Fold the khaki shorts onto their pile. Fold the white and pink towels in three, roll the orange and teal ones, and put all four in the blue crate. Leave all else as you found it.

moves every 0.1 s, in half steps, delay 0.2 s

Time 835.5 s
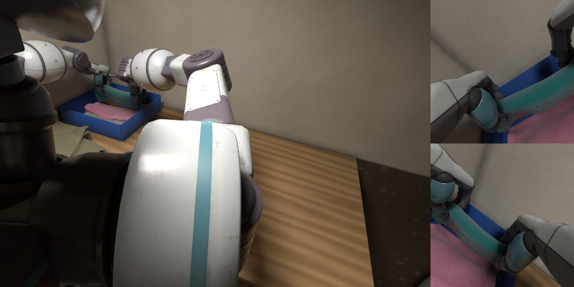C536 R419642535494598520513481597016t522536654i530573655m506573655e501564421 L374643552496598520476519405016t521464653i530427655m506427655e343574407

hold
R500502500 L500502500
R500504500 L500504500
R499508498 L499508498
R499512498 L499510498
R499514496 L498512497
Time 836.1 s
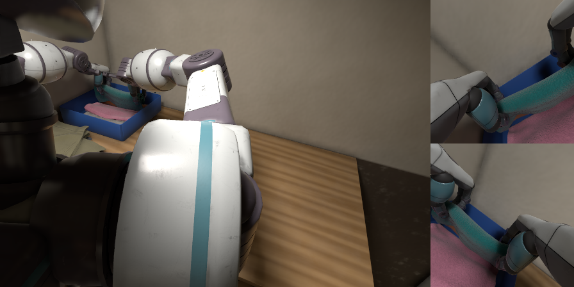C536 R419642535494598520513481597016t522536654i530573655m506573655e501565421 L374643552496598520476519405016t521464653i530427655m506427655e343574407

R498514494e500500500 L498514494
R497514492e500498500 L497512492
R495512489e502500499 L496512491
R496510488 L495510489
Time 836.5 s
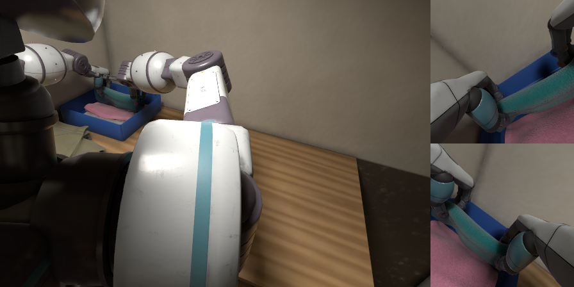C536 R419646534494598520513481597016t522536654i530573655m506573655e501566421 L374646551496598520476519405016t521464653i530427655m506427655e343575407

R496508488 L494510487
R495512486 L494510485
R495512486 L495510486
R495508486 L494508487
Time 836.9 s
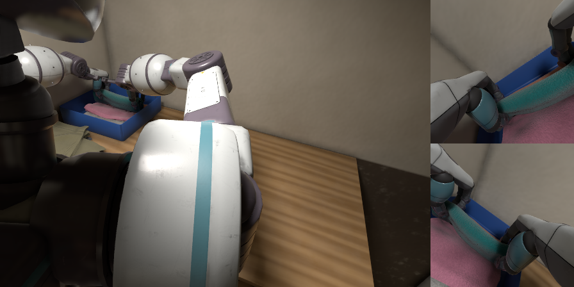C536 R418648531494598520513481597016t522536654i530573655m506573655e501566421 L373648549496598520476519405016t521464653i530427655m506427655e340576406

R495508486 L494508487
R495508486 L495508486
R495506489 L496506488
R498502494 L497504492
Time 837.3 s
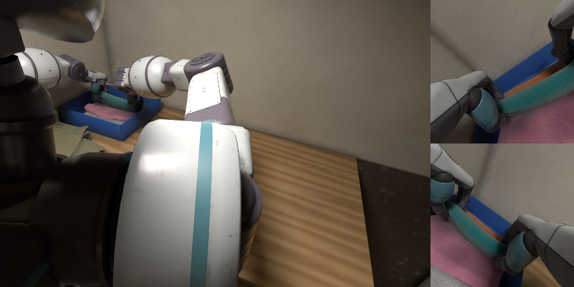C536 R417650528494598520513481597016t522536654i530573655m506573655e502566421 L372650546496598521476519405016t521464653i530427655m506427655e337576404

R498502497
L499500498
R499500498
hold
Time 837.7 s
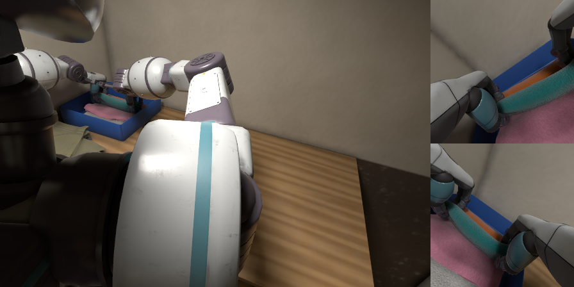C536 R416650527494598520513481597016t522536654i530573655m506573655e502567421 L371651545496598521476519405016t521464653i530427655m506427655e335576402

hold
hold
Rt500502500i500499500m500499500 Lt500496499i500502499m500501499
Rt500496499i500507500m500508500 Lt500503500i500493500m500493500
Rt500488500i500518500m500516500 Lt500512500i500483500m500484500
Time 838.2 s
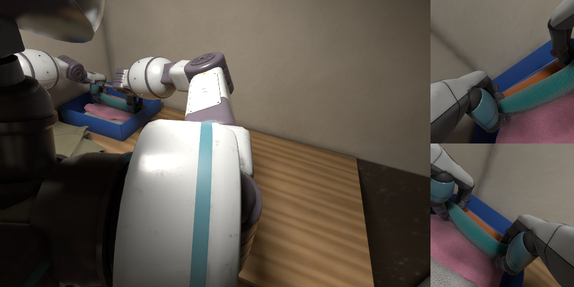C536 R416650527494598520513481597016t522536654i530573655m506573655e502567421 L371651545496598520476519405016t521464653i530427655m506427655e335576402

R500500500t499485499i499520499m500522499 Lt500516500i500479500m500480500
Rt500487500i499518499 Lt500515500i500482499m500482499
Ri500509500 Lt500508500i500491500m500490500
Rt500497500i500503500 Lt500502500i500498500m500496500
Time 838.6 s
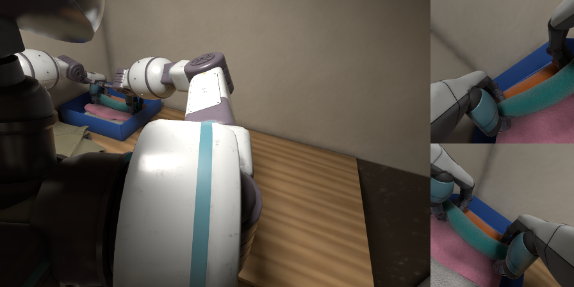C536 R416650527494598520513481597040t522526654i530588655m506587655e502567421 L371651545496598520476519405040t521473653i530412655m506413655e335576402

hold
hold
hold
L501500502
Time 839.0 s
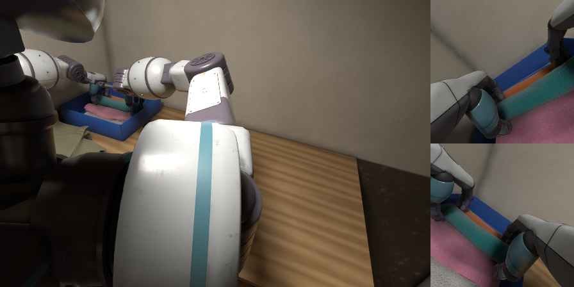C536 R416650527494598520513481597056t521519653i530596655m505596654e502567421 L371651545496598520476519405056t521480653i530404655m506403655e335576402

R501500502
R502498503 L502498503
R501498504 L501498504
R501496504 L501498504
R502498503 L501498504
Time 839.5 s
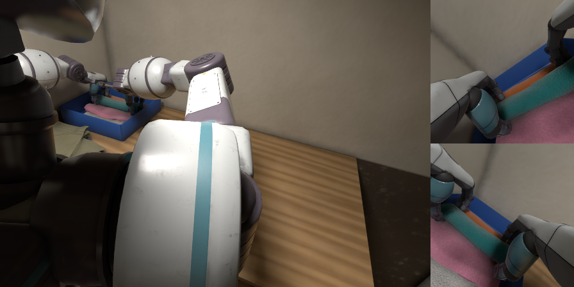C536 R417650527494598520513481597056t521519653i530596655m505596654e502567421 L371651545496598520476519405056t521480653i530404655m506403655e335576403

R502498503
R501496504 L502496503
R501496504 L502496503
R502496503 L502496503
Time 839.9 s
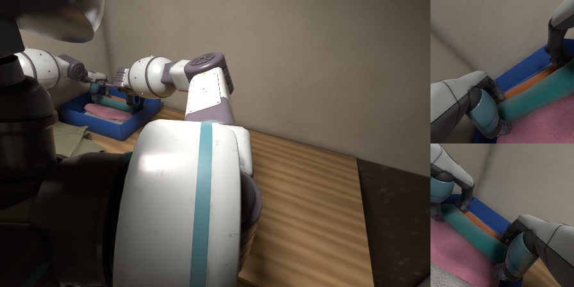C536 R417650528494598520512481597056t521519653i530596655m505596654e502567421 L372650546496598520476519405056t521480653i530404655m506403655e336576403

R502498503 L502498503
R502498503 L502498503
R500498503 L501498502
L500498503
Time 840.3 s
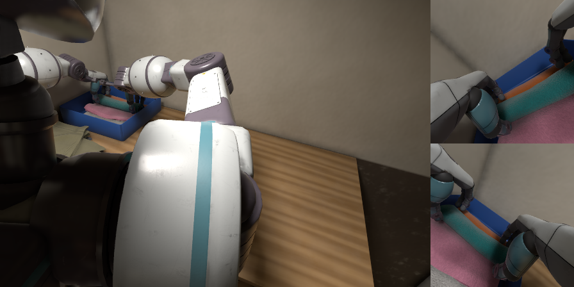C536 R417649529494598520513481597056t521519653i530596655m505596654e502567421 L372649547496598520476519405056t521480653i530404655m506403655e337576404

R500498500
L500500500
hold
hold
R500494500e497490500 L500494500
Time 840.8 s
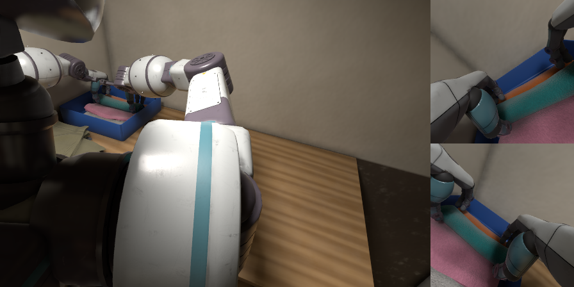C536 R417649529494598520513481597056t521519653i530596655m505596654e502566421 L372649547496598520476519405056t521480653i530404655m506403655e337576404

R500486500 L500486500
R497472500 L500472500e494478499
R499466496 L500462497e490474497
R503454493 L501452492e483472493
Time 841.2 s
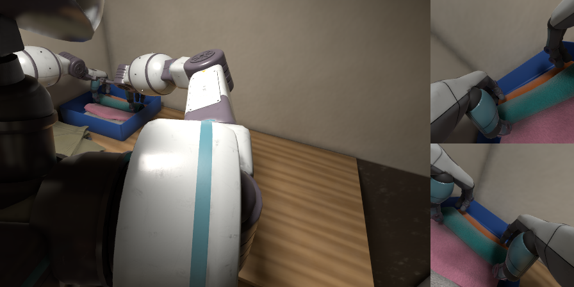C536 R417646529494598520512481597056t521519653i530596655m505596654e502565421 L372647547496598521476519405056t521480653i530404655m506403655e337575404

R505444489 L502446486e479468488
R505450477 L502450479
R506450471 L505452472
R506456467500500500500 L504456468
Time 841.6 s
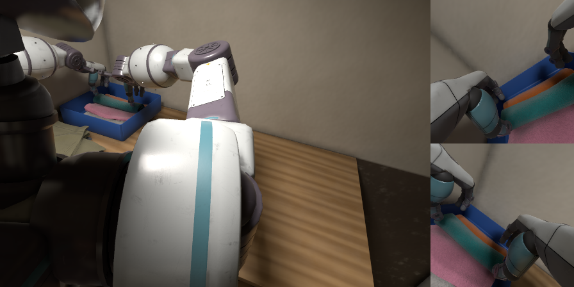C536 R418637527494598520513481597056t521519653i530596655m505596654e505559421 L372637545496598521476519405056t521480653i530404655m506403655e334569402

R505458465e528460495 L500460466502500499500
R503466463500500500500e525464494 L499464464
R503472466502500499500e523470494 L497470465502500499500
R502482474 L497480475
